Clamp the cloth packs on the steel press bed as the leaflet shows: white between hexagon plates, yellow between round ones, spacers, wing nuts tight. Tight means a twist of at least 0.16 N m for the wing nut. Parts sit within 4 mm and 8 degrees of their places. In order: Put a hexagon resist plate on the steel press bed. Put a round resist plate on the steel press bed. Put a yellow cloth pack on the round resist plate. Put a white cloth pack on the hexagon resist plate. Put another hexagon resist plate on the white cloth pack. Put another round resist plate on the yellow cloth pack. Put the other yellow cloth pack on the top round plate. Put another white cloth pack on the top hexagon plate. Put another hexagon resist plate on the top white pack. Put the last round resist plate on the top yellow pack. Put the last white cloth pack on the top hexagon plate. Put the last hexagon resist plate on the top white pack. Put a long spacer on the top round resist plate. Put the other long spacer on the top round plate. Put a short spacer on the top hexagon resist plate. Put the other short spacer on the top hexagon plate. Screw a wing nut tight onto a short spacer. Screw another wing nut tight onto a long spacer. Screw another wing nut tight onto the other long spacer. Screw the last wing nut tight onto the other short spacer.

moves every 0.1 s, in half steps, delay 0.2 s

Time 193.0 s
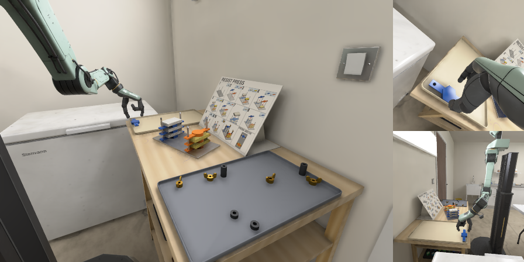C522 R405579516502600495591500542037t519517648i520595650m508552589r487548580e390517417

R500518500
R498516500
R502508500
R507502504
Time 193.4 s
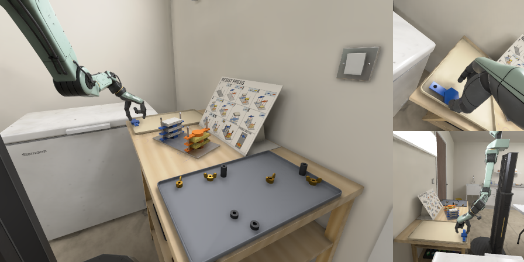C522 R407583517500600500591500543037t519517648i520595650m508552589r487548580e392518415

R513500505
R515500507
R515500507
R515500507t501501500
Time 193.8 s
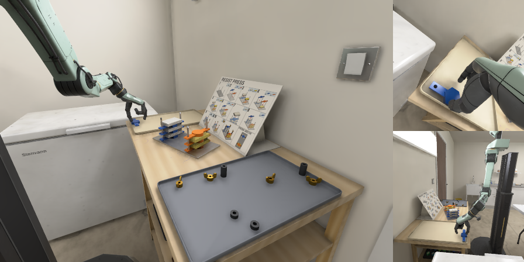C522 R409584518500600500590500543038t519517648i520595650m508552589r487548580e392517416

R515500505
R515500505
R515500505
R507494504496500497500
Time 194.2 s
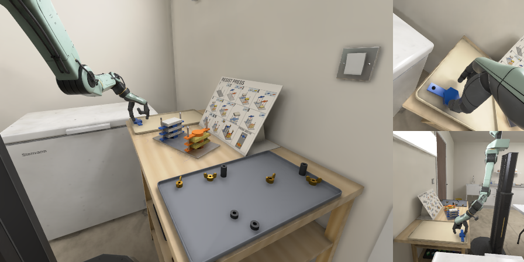C522 R412584519500600500590500543038t520517648i520595650m508552589r487548580e393516417

R496488501491500496500
R482484496487500493500
R475486491487500493500
R481490494
